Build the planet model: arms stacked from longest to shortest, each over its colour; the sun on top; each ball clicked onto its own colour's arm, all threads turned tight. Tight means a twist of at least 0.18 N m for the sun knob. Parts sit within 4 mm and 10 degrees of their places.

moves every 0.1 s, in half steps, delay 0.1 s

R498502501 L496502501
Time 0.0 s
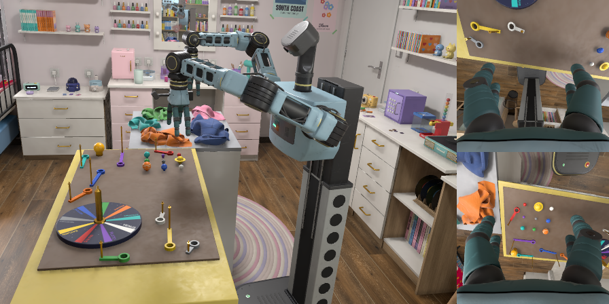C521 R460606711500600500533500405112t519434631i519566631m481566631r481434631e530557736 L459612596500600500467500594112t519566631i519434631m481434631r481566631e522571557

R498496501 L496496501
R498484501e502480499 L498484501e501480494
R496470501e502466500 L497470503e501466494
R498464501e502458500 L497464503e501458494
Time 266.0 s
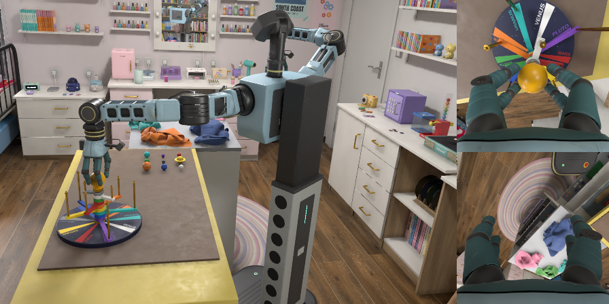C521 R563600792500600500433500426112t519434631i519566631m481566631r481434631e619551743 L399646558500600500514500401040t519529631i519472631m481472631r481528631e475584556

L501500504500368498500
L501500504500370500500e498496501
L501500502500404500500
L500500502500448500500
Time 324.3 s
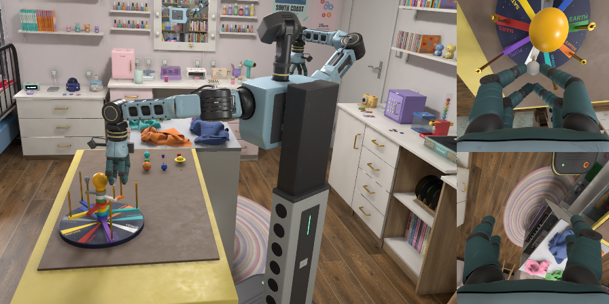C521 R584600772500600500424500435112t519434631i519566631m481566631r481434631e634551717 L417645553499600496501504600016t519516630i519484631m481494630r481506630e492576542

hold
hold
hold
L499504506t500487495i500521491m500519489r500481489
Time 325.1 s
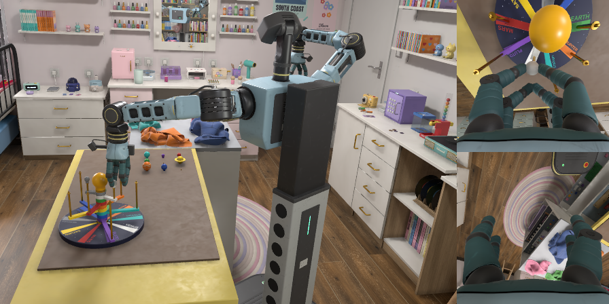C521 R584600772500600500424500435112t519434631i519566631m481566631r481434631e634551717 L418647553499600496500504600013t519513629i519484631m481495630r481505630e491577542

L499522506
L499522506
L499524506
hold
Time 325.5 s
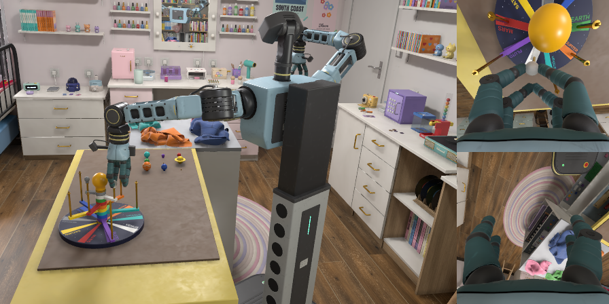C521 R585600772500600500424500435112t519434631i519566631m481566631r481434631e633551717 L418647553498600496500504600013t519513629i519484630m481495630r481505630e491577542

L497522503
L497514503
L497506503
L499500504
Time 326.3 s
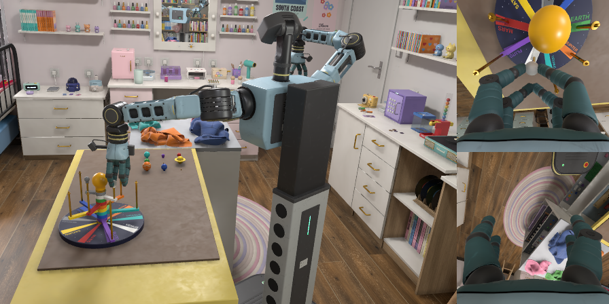C521 R584600772500600500424500435112t519434631i519566631m481566631r481434631e634551717 L417646553499600496500504600013t519513629i519484630m481495630r481505630e491576543

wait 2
Lt500473483i500544467m500539464r500461464
L501502504t500472483i500545466m500540463r500460463
L501508504i500546465m500540462r500460462
L501516504e499512498
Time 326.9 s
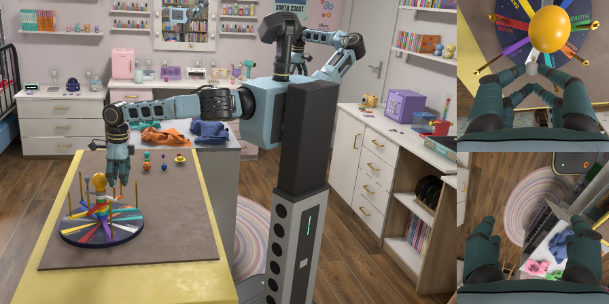C521 R584600772500600500424500435112t519434631i519566631m481566631r481434631e634551717 L418646553499600496501504600013t519513629i519484630m481495630r481504630e491576543

L501524504e497514497
L499528504e495516497
L499530504e494510499
L497530503
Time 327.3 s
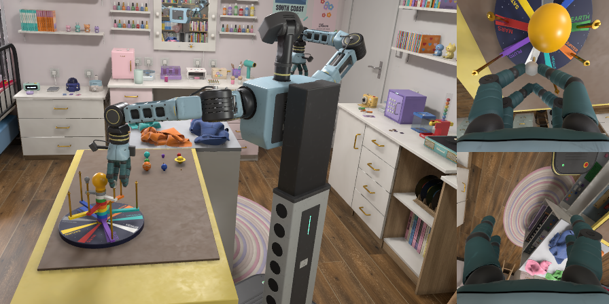C521 R585600772500600500424500435112t519434631i519566631m481566631r481434631e634551717 L418647553497600496500504600013t519512628i519483630m481495630r481504630e491577542

L497530503
L498528501
L498518501
L500504500
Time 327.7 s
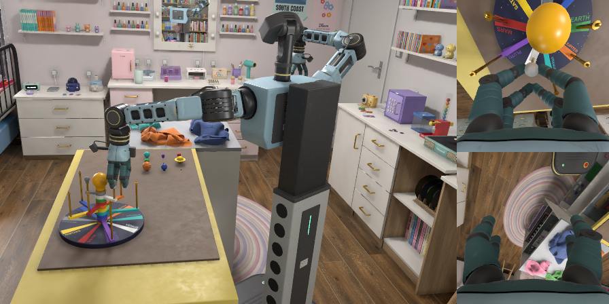C521 R584600773500600500424500435112t519434631i519566631m481566631r481434631e633551717 L418648554497600496501504600013t519513628i519484630m481495630r481504630e491577542

L500496500
L500492502
L500492502
L501492502
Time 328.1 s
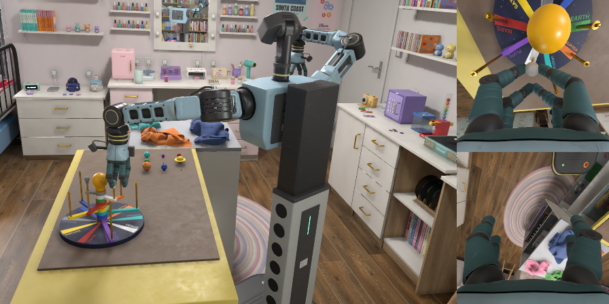C521 R584600772500600500424500435112t519434631i519566631m481566631r481434631e634551717 L417647553499600496501504600013t519514629i519484630m481495630r481504630e491577542

hold
hold
L503498505t500470482i500545465
hold
hold
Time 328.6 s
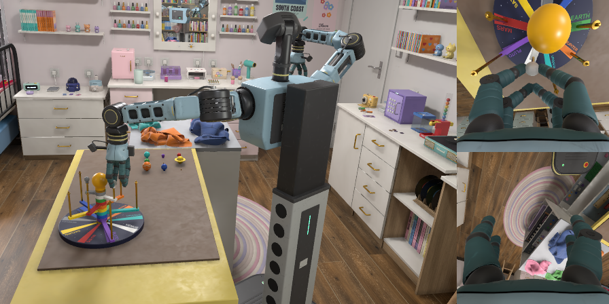C521 R584600772500600500424500435112t519434631i519566631m481566631r481434631e634551717 L418647554500600496501504600013t519514629i519484630m481495630r481504630e492577542

L501498502
L501500504
hold
Lm500539462r500461462
hold
Lt500472483i500544468m500537465r500463465
Lt500485493i500524488m500519486r500481486
Lt500501500i500499500m500496500r500504500
Lt500502500i500498500m500493500r500507500
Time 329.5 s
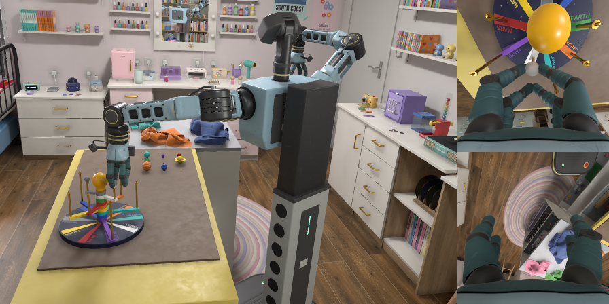C521 R584600772500600500424500435112t519434631i519566631m481566631r481434631e634551717 L418647554499600496501504600014t519514629i519484631m481495629r481505629e491577542

Lt500504500i500496500m500492501r500508501
Lt500507501i500494500m500485501r500516501
Lt500509501i500494500m500487501
Lt500504501i500498500m500490501r500510501
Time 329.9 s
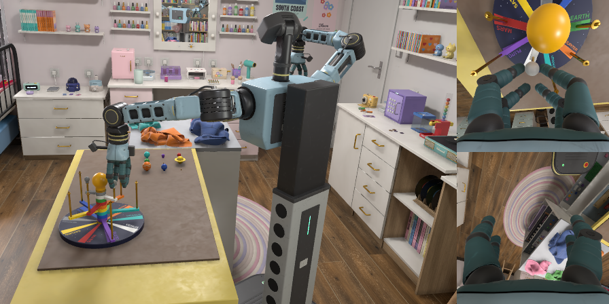C521 R584600772500600500424500435112t519434631i519566631m481566631r481434631e634551717 L418647554499600496501504600026t519520630i519478631m481484630r481517630e491577542

Lt500500501i500501500
Lr500501501
Lm500500501
hold
Lm500501500
L500484502
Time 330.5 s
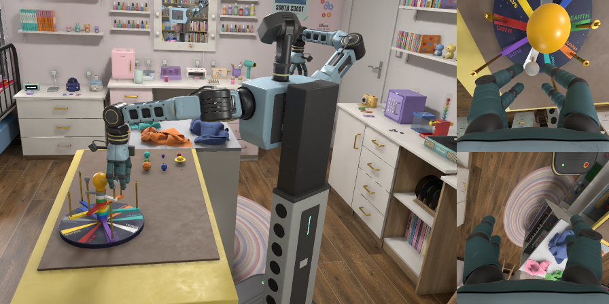C521 R584600772500600500424500435112t519434631i519566631m481566631r481434631e634551717 L418647554499600496501504600028t519522631i519478631m481477632r481523631e491577542

L500462502r500499499
L500434508m500501500r500499500
L499412518
L499416543
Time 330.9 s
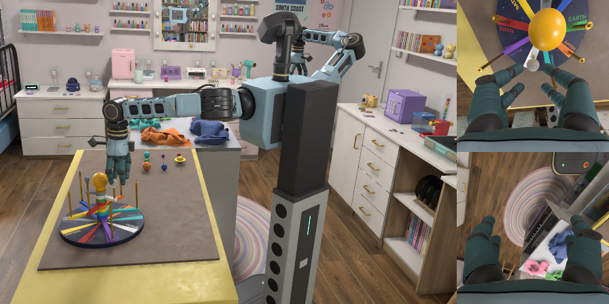C521 R584600772500600500424500435112t519434631i519566631m481566631r481434631e634551717 L418640554499600496500504600027t519522631i519478631m481478631r481522631e493574543

L499442574
L499480607e470500505
L500514630500500498500
L498534642
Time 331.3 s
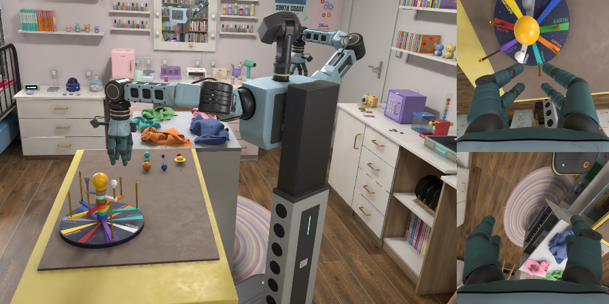C521 R584600772500600500424500435112t519434631i519566631m481566631r481434631e634551717 L418631567499600496501504600027t519522631i519478631m481478631r481522631e488573544

L499544646502500499500t500501500i500499500m500499500
L501548647
L501550647
L501550647
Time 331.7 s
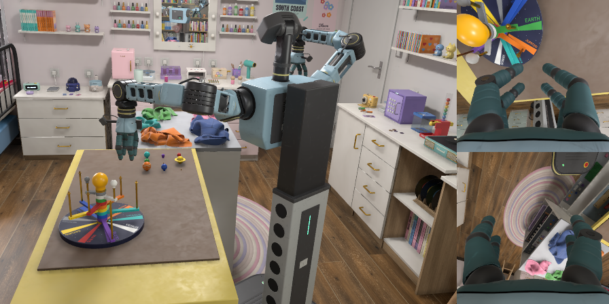C521 R584600772500600500424500435112t519434631i519566631m481566631r481434631e634551717 L418638592500600496501504600029t519523631i519478631m481478631r481522631e474575548

L499550648504500501500r500501500e402546543
L499550648e403558549
L499548648
L499548648
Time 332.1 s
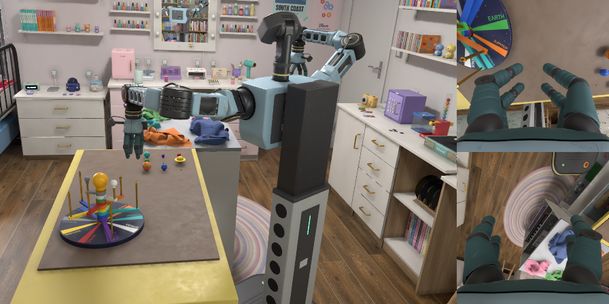C521 R584600772500600500424500435112t519434631i519566631m481566631r481434631e634551716 L418646617500600497500503600029t519523631i519477631m481478631r481523631e455584558

L501550649
L501550649504500501500
L501550649
L501550649
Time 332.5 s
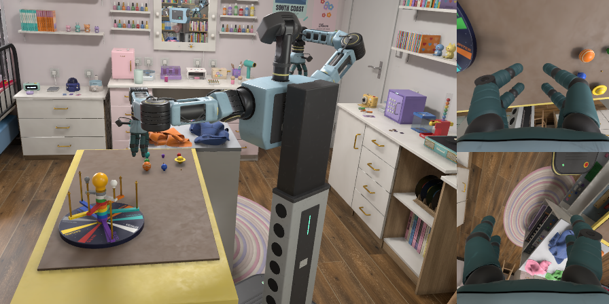C521 R584600772500600500424500435112t519434631i519566631m481566631r481434631e634551716 L418655642500600498500502600029t519523631i519477631m481477631r481523631e441600576

L499550648502500500500
L499550648
L499550648
L500552643503500503500
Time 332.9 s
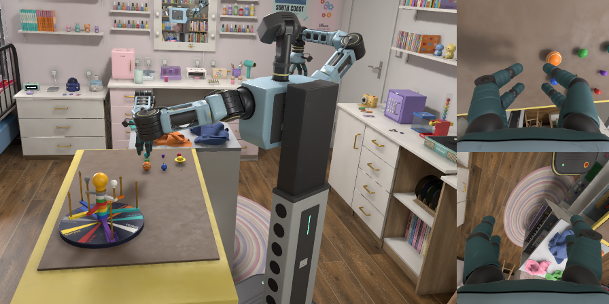C521 R584600772500600500424500435112t519434631i519566631m481566631r481434631e634551716 L418663668501600498500502600029t519523631i519477631m481477631r481523631e435613599

L501552632
L501548608
L500540579
L500528549
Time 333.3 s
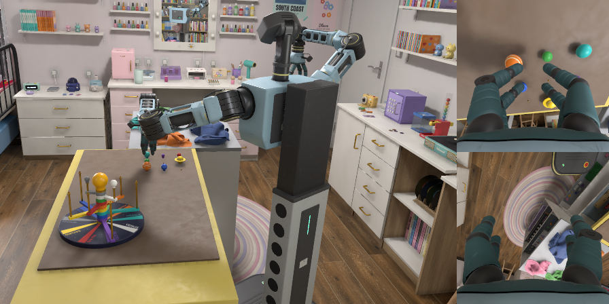C521 R584600772500600500424500435112t519434631i519566631m481566631r481434631e634551716 L418672689501600499500501600029t519523631i519477631m481477631r481523631e437618618

L499518527
L498510514
hold
hold
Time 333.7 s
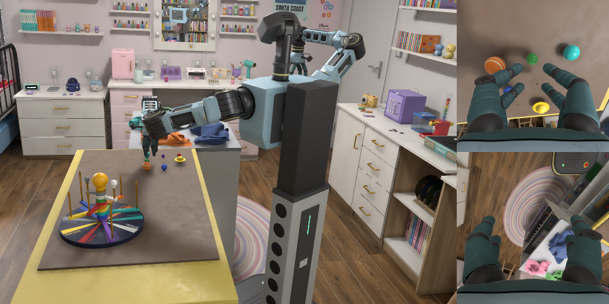C521 R584600772500600500424500435112t519434631i519566631m481566631r481434631e634551716 L418674694500600500500500600029t519523631i519477631m481477631r481523631e438619621

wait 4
L500504502
hold
hold
hold
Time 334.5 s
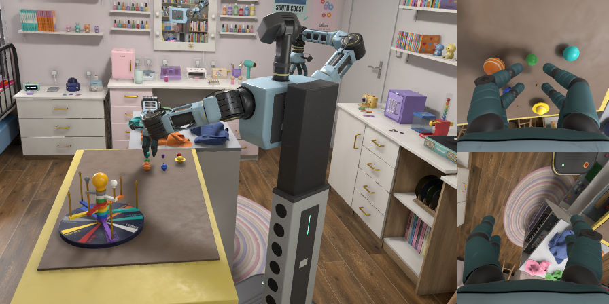C521 R584600772500600500424500435112t519434631i519566631m481566631r481434631e634551716 L418675694500600500500500600029t519523631i519477631m481477631r481523631e438619621

L500514500500502498500
L499526498
L499540498
L498546500
L500542500
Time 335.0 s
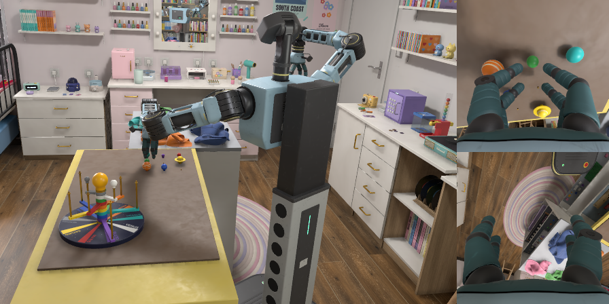C521 R584600772500600500424500435112t519434631i519566631m481566631r481434631e634551716 L418679693501600500501500600029t519523631i519477631m481477631r481523631e439620621

L501532502
L501520502
hold
hold
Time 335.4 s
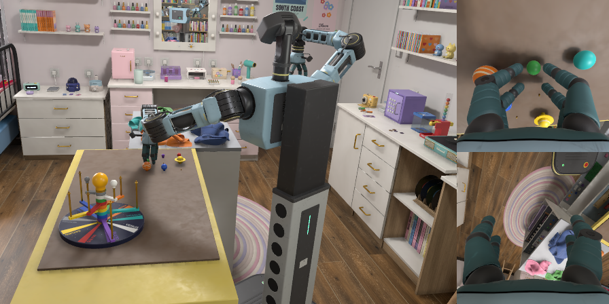C521 R584600772500600500424500435112t519434631i519566631m481566631r481434631e634551716 L418684693501600500501500600029t519523631i519477631m481477631r481523631e439622621

hold
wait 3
Lt500495500i500504500m500506500r500494500
hold
Lt500495500i500504500r500494500
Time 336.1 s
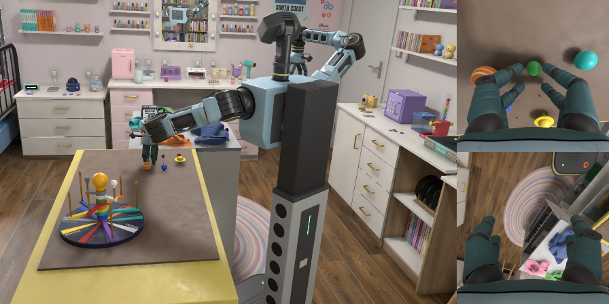C521 R584600772500600500424500435112t519434631i519566631m481566631r481434631e634551716 L418684693501600500501500600023t519519631i519480631m481481631r481519631e439622621

Lt500495500i500504500m500506500r500494500
Lt499500500i500504500m500505500r500494500
Li500504500m500506500r500494500
Lt500499500i500501500m500501500r500498500
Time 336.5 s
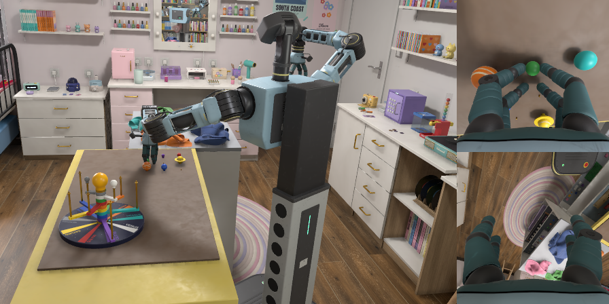C521 R584600772500600500424500435112t519434631i519566631m481566631r481434631e634551716 L418684693501600500501500600020t518518631i519482631m481487631r481513631e439622621

Lt500494499i500505499m500505498r500495498
Lt500490497i500509497m500509496r500491496
Li500511496m500510496r500491496
Lt500491497i500513495r500492496
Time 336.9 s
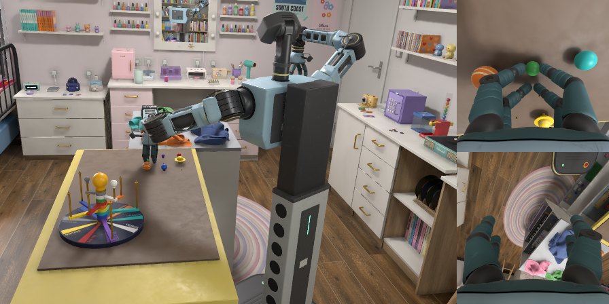C521 R584600772500600500424500435112t519434631i519566631m481566631r481434631e634551716 L418684693501600500501500600017t518516631i519483631m481493629r481507629e439622621

hold
Lm500505498r500495498
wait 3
L500492502
L500472500
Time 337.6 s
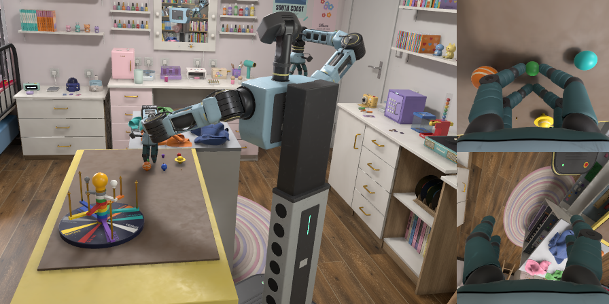C521 R584600772500600500424500435112t519434631i519566631m481566631r481434631e634551716 L418684693501600500501500600016t518515631i519483631m481494629r481506629e439622621

L498444485
L495420462
L489412429500496500500
L485422397498492500500
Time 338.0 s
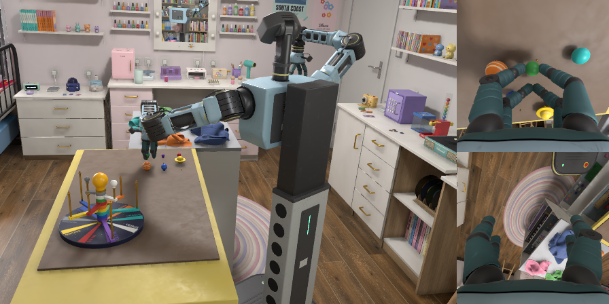C521 R584600772500600500424500435112t519434631i519566631m481566631r481434631e634551716 L417674688500600501501499600016t518515631i519483631m481494629r481506629e436617614

L483438374498488500500
L482450361498484500500
L481458357498480500500
L481462357499476498500
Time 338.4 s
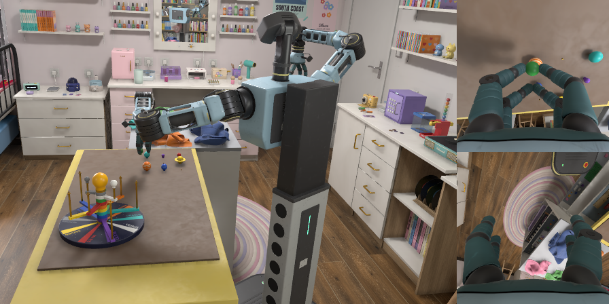C521 R584600772500600500424500435112t519434631i519566631m481566631r481434631e634551716 L414663666499600501493499600016t518515631i519483631m481494629r481506629e436610591

L482464355499472498500
L482464355497468497500
L482462355496462499500
L482462355498458500500
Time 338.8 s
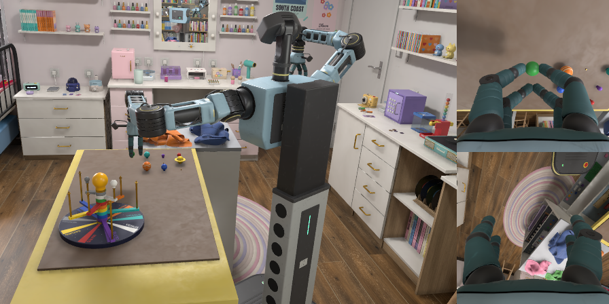C521 R584600772500600500424500435112t519434631i519566631m481566631r481434631e634551716 L411656640500600501476499597016t518515631i519483631m481494629r481506629e444596570

L482462355498454500500t500493498i499513495e578418415
L482462355499452498500i499513495e583426426
L482462355499448498500i499513495e581436440
L480464354498444500500i499513495e579446450
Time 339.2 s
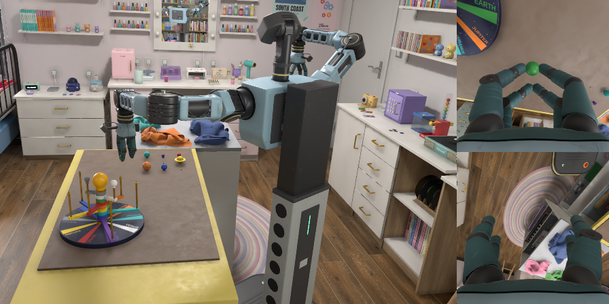C521 R584600772500600500424500435112t519434631i519566631m481566631r481434631e634551716 L407650615500600501451499587017t518516631i519483631m481494629r481506629e457582557

L480464361498440500500i498513495e572454461
L483468367498440500500i498513495e564466469
L486476387498446500500i498513495
L489486415498460500500i498513495
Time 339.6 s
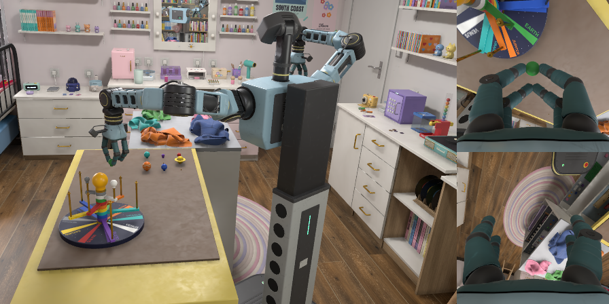C521 R584600772500600500424500435112t519434631i519566631m481566631r481434631e634551717 L404643590500600501423500564017t518516631i519483631m481494629r481506629e469575551

L493492449498474500500i498513495
L496496474498486500500i498513495
L498498491i498513495
Li498513495
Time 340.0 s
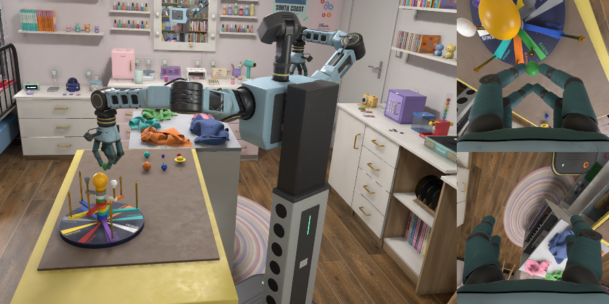C521 R584600772500600500424500435112t519434631i519566631m481566631r481434631e634551717 L402642580500600500414500551017t518516631i519483631m481494629r481506629e471574550

Li498513495
Li498513495
Li498513495
Li498513495
Li498513495
Li498513495
Li498513495
Li498513495
Li498513495
Li498513495
Li498513495
Li497513495
Li497513495
Li497513495
Li497513495
Li497513495
Li497513495
Li497513495
Li497513495
L497504497i497513495
